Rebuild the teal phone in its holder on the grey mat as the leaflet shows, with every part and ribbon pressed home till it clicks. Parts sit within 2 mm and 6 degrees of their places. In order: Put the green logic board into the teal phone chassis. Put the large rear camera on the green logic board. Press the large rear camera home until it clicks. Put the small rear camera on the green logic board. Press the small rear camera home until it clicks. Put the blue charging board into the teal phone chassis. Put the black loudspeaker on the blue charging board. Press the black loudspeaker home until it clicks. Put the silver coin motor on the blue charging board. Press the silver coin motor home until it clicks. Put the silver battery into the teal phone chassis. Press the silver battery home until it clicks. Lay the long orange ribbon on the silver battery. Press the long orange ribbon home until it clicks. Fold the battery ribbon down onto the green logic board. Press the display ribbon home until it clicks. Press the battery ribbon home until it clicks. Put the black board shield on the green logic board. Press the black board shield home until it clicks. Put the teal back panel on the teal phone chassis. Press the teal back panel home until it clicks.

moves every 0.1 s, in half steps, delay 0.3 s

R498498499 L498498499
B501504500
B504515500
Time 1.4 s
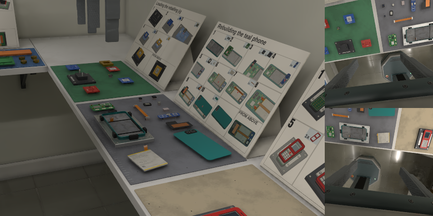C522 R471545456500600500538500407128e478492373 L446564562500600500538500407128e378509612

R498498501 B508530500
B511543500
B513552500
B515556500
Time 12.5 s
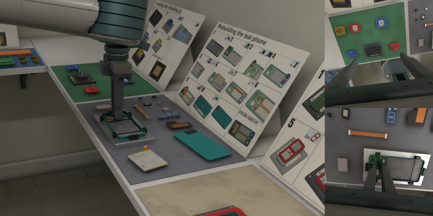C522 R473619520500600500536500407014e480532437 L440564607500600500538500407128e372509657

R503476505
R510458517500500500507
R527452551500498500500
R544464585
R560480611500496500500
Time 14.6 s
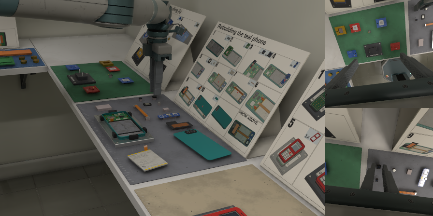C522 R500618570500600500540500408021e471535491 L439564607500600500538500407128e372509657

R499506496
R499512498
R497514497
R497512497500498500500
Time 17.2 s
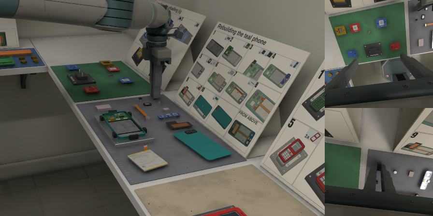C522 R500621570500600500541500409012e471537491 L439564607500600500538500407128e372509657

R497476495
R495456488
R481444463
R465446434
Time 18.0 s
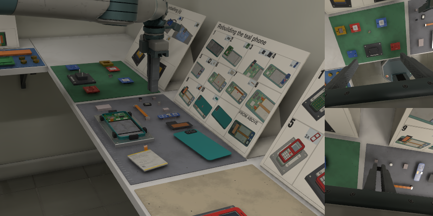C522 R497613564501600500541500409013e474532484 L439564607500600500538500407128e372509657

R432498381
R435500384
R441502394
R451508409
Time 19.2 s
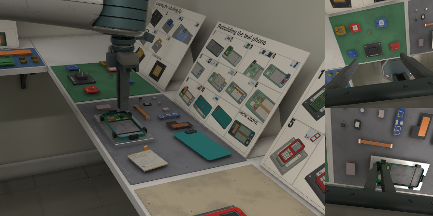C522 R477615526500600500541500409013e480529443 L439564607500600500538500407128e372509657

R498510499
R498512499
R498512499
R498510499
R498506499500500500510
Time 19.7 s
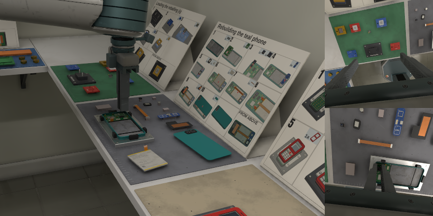C522 R477616526500600500541500409012e480530443 L439564607500600500538500407128e372509657

R498502499500500500506
hold
hold
hold
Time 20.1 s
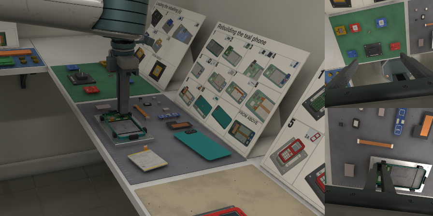C522 R477618526500600500541500409014e480531444 L439564607500600500538500407128e372509657

R499498498
hold
hold
R499494498
R499490498502500501482
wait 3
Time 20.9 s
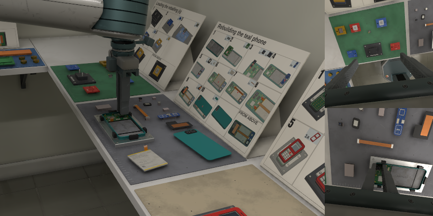C522 R477618526500600500541500409015e480531444 L439564607500600500538500407128e372509657

hold
R497500495
R494502492
R494506490
R496512493
R499514496
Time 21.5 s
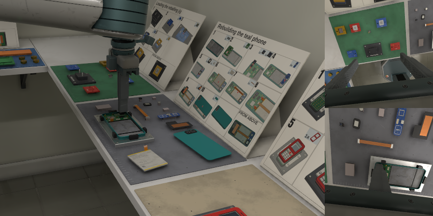C522 R477617526500600500541500409000e480531443 L439564607500600500538500407128e372509657

R499514498
R499516498
hold
R498516499
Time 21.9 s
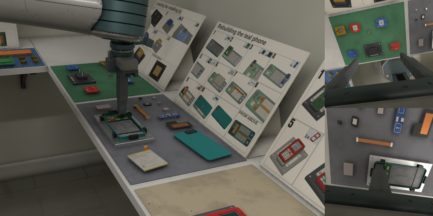C522 R476618525500600501541501409000e480531442 L439564607500600500538500407128e372509657

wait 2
R498506499
R498496499500502500500
R498488499500508500500
R500480500500518500517
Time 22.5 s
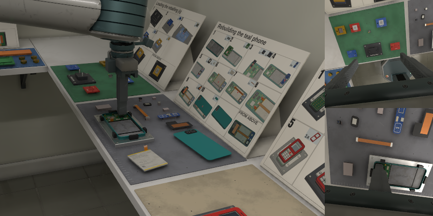C522 R476618525500600501541500409000e480532442 L439564607500600500538500407128e372509657

R501470504500530500500
R502466513500540500500
R507470527500546500500
R513478543500548500500
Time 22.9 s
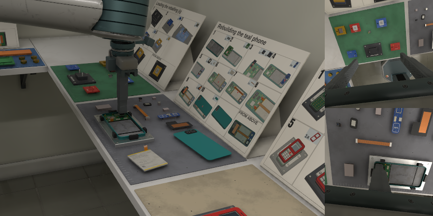C522 R476617526500600500535500406012e480531442 L440564607500600500538500407128e372509657

R516488554500550500500
R518494561500550500500
R517496563500550500500e498498566
R519496564501550498500e496500565
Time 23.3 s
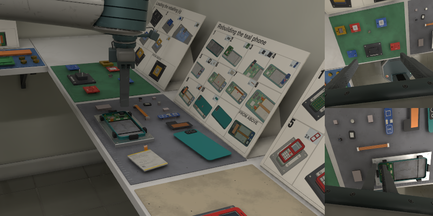C522 R478612530500600500511500401017e481529445 L439564607500600500538500407128e372509657

R519496564501550498500
R519498564501552498500
R520500562501552498500
R520498562501550498500
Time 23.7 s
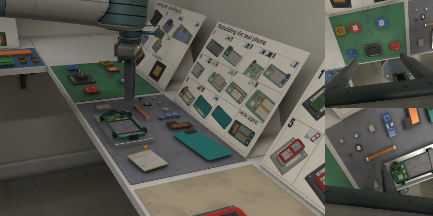C522 R481612541500600500482500402017e480529456 L439564607500600500538500407128e372509657

R520498562502550499500
R518498559502550499500
R516502554502550501500
R515504548500550500500
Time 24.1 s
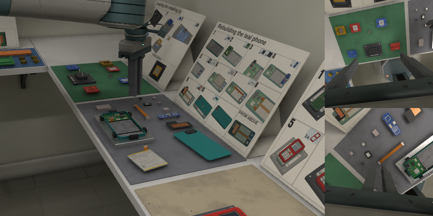C522 R484612551500600499455499411017e479530466 L439564607500600500538500407128e372509657

R512510539500550500500
R510516530501550498500
R505522518501550498500
R502522509501550498500
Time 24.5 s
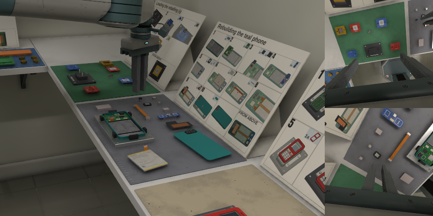C522 R487613560499600500432499427017e477532476 L439564607500600500538500407128e372509657

R499518502501542498500
R500512500502534499500
hold
R499502498
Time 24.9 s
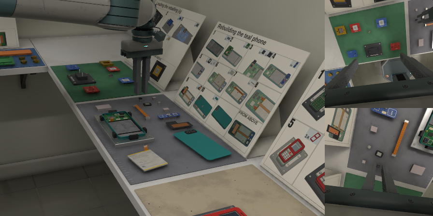C522 R488616564500600499414499449017e475534481 L439564607500600500538500407128e372509657

R499500498500504500500
hold
hold
hold
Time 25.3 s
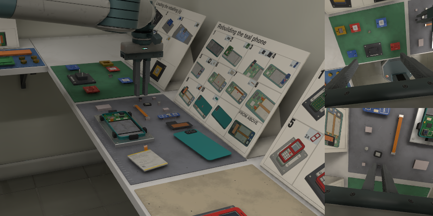C522 R489618564500600500409500459017e475535481 L439564607500600500538500407128e372509657

R499504498
R497510497
R497514497500498500500
R499514498
R499510498
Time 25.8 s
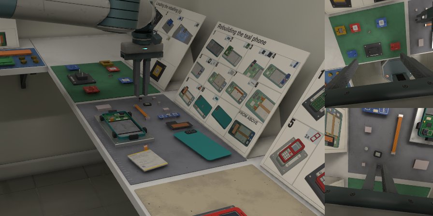C522 R489618564500600500408500460017e475535481 L439564607500600500538500407128e372509657

R499508498
hold
hold
hold
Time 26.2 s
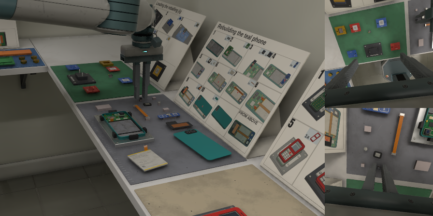C522 R488620564500600500409500459017e475537481 L439564607500600500538500407128e372509657

R499498498500500500497
R499498498500500500496
R499498498500500500497
hold
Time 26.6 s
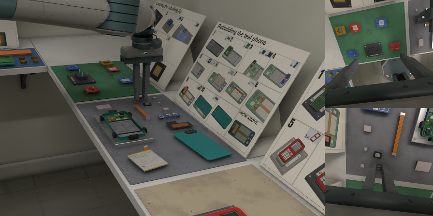C522 R488621564500600500409500459017e475537481 L439564607500600500538500407128e372509657

R499498498500500500497
hold
hold
hold
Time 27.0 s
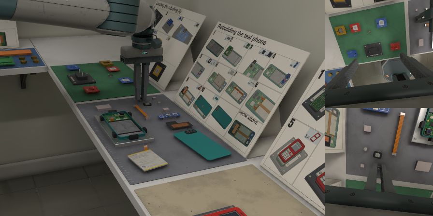C522 R488621564500600500409500459008e475537481 L439564607500600500538500407128e372509657

hold
R499498498502500499496
R499496498502500499497
hold
R499498498500500500500
hold
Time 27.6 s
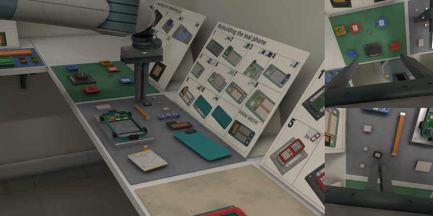C522 R488621564500600500409500459008e475537481 L439564607500600500538500407128e372509657

R499498498
hold
hold
R497474495
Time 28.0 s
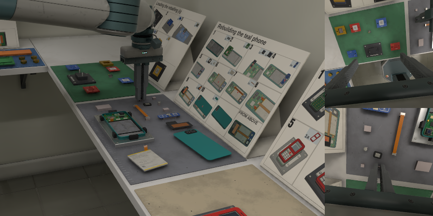C522 R488621564500600500409500459008e475537481 L439564607500600500538500407128e372509657

R496454486
R483442458
R470448423
R458464390
R451480374
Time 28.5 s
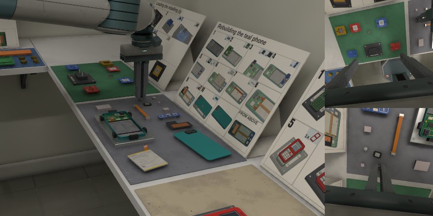C522 R488618563500600500409500459008e475535480 L439564607500600500538500407128e372509657

R447492366
R447498366e510494376
R450502378e505496389
R457506394e500498404
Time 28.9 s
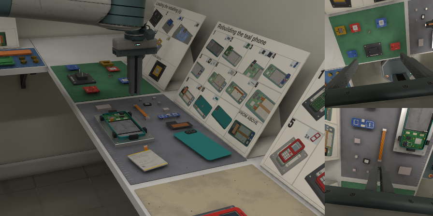C522 R483612549501600500409501459008e479531465 L439564607500600500538500407128e372509657

R469514425
R480522453
hold
R495512490
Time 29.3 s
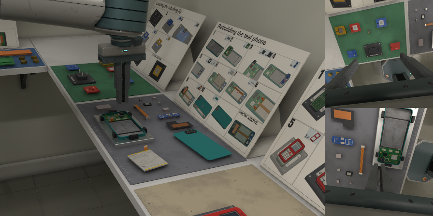C522 R475612530501600501409501459008e480530445 L439564607500600500538500407128e371509657

hold
hold
hold
R499504498
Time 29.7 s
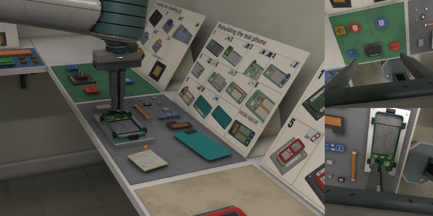C522 R473615524500600500409500459008e480531441 L439564607500600500538500407128e372509657

R498510499500502500500
R498512499
R498512499
R498508499
R498506499500500500506
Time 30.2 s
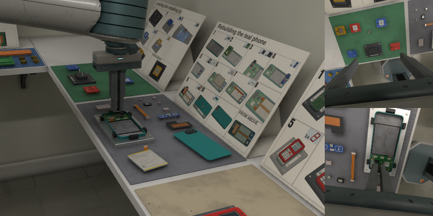C522 R473616524500600500409500459008e480532441 L439564607500600500538500407128e372509657

hold
hold
hold
hold
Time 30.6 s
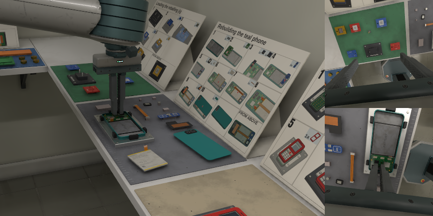C522 R473618524500600500408500460014e480533441 L439564607500600500538500407128e372509657

hold
R499494498
R499490498500500500486
hold
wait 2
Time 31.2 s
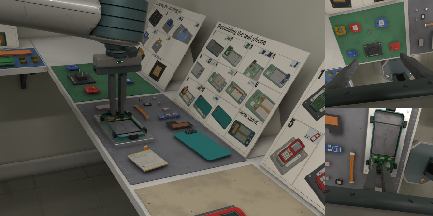C522 R473618524500600500408500460014e480533441 L439564607500600500538500407128e372509657

hold
R497498497
R495500496
R495506496
R497512497
R499514498
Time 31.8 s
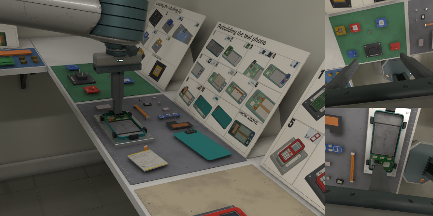C522 R473617524500600500408500460000e480533441 L439564607500600500538500407128e372509657

R499514498
R499516498
R499518498
hold
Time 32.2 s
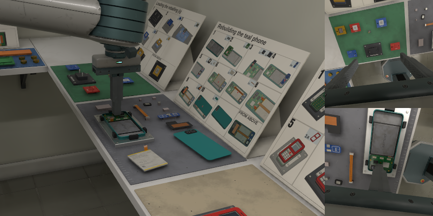C522 R472618524500600500408500460000e480534441 L439564607500600500538500407128e372509657

hold
R499506498
R501494498
R504476499
R516460502500500500517
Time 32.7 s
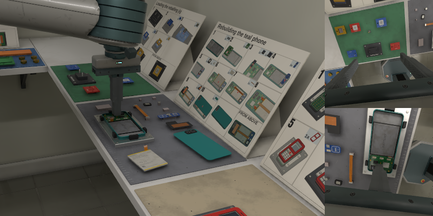C522 R472618524500600500408500460000e480534441 L439564607500600500538500407128e372509657

R547458509
R582468517
R610482523
R626490525
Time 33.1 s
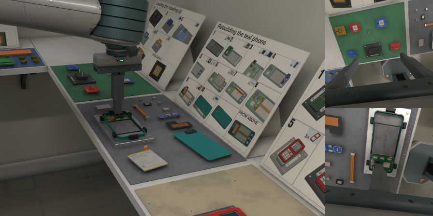C522 R473616524500600500408500460003e480533441 L440564607500600500538500407128e372509657

R628496526e501496546
R626500524e501498554
R609508521
R589518517
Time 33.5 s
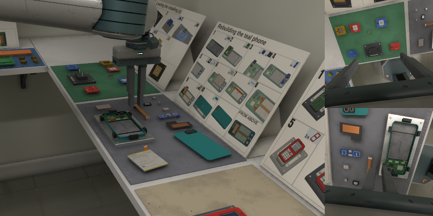C522 R488612527499600500408499460017e480530444 L439564607500600500538500407128e372509657

R557526510
R530530504
R511522499
hold
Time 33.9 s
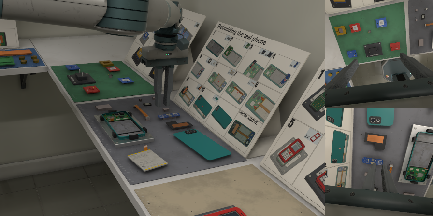C522 R507613531499600500408499460017e480531452 L439564607500600500538500407128e372509657

hold
hold
hold
R498506499
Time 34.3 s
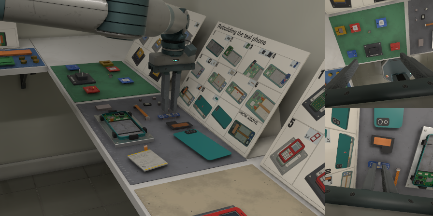C522 R511617532499600500408499460017e480533454 L439564607500600500538500407128e372509657

R498512499500498500500
R498516499
R499514498
R499510498
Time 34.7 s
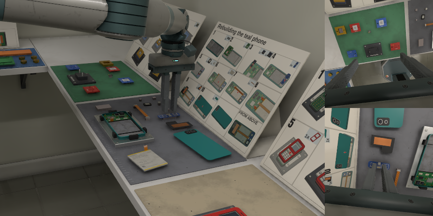C522 R511618532500600500408500460017e480533454 L439564607500600500538500407128e372509657

R499508498
hold
hold
R496500499500500500497
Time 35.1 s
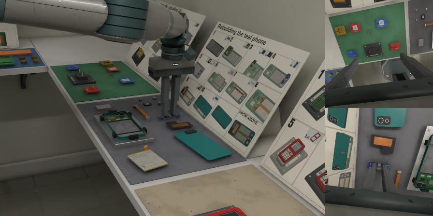C522 R511621532500600500409500459017e480535454 L439564607500600500538500407128e372509657

hold
R496500499500500500497
hold
R498500499502500501497
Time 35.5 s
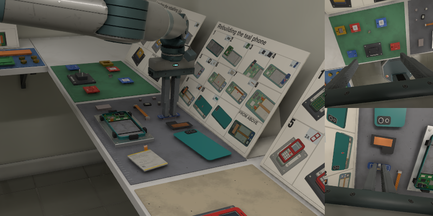C522 R511621532500600500409500459014e480535454 L439564607500600500538500407128e372509657

hold
R499500498
R499500498500500500500
hold
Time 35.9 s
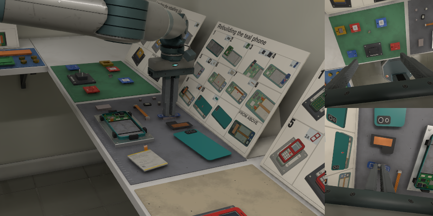C522 R511621532500600500409500459009e480535454 L439564607500600500538500407128e372509657

hold
R497480497
R494460492
R480444469
R463444442
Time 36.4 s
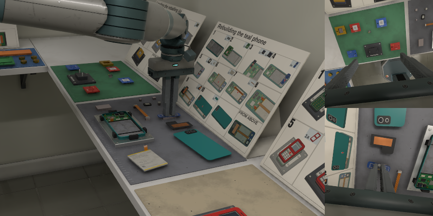C522 R511621532500600500409500459009e480535454 L439564607500600500538500407128e372509657

R445460416
R435478400
R429490392
R425496389499500502497
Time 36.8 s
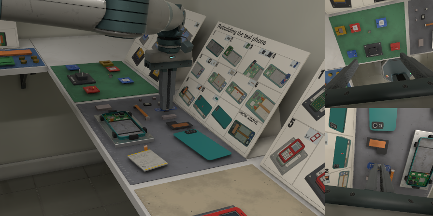C522 R507613527500600500409500459008e480531449 L439564607500600500538500407128e372509657

R425498391499500502507
R428500394
R435504407e475498412
R446510420e477496427
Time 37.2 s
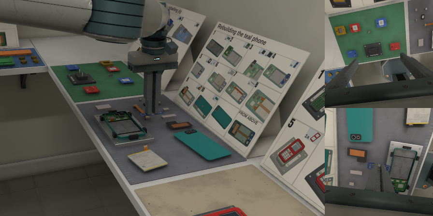C522 R496611510501600500409501459008e479529430 L439564607500600500538500407128e371509657

R462516445e484502454
R476520468
R487516486
hold
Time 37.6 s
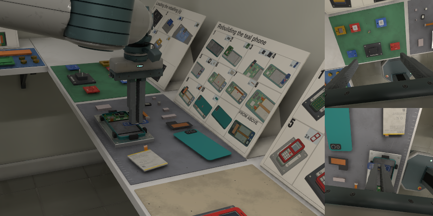C522 R487612495500600500409501459008e475528414 L439564607500600500538500407128e372509657

R499502498
hold
hold
R499506498
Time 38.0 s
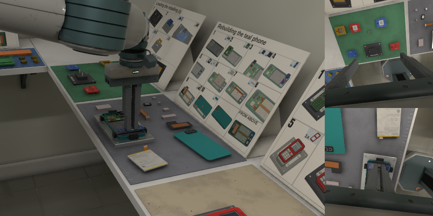C522 R485615493500600500409500459008e473529410 L440564607500600500538500407128e372509657

R499512496
R499516496
R501514498
R498512499
R498508499
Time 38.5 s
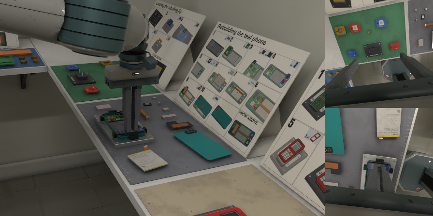C522 R485616492500600500409500459008e473530410 L439564607500600500538500407128e372509657

R498510499
R498514499
R498520499
R498524499
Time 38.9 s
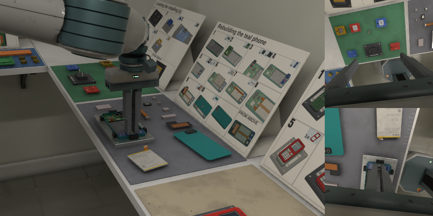C522 R485618492500600500409500459008e473531410 L439564607500600500538500407128e372509657

R498526499
R498528499
hold
hold
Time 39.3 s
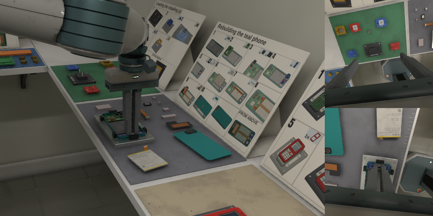C522 R485618492501600499409500459009e473531410 L439564607500600500538500407128e372509657

R496512499
R496498499
R496496499
hold
R496498501
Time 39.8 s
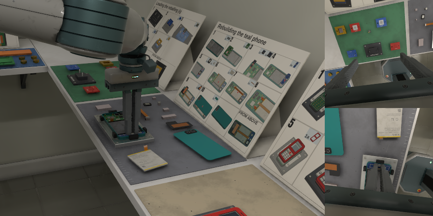C522 R485618492501600499409500459009e473531411 L439564607500600500538500407128e372509657

R496502501
hold
R498504499
R498506499
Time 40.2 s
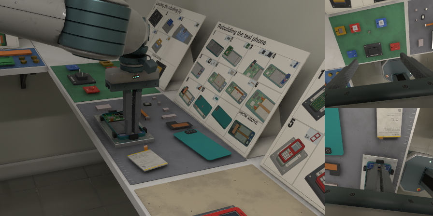C522 R485618492500600500409500459008e473531410 L440564607500600500538500407128e372509657

R498510499
R498514499
R498516499
R498518499
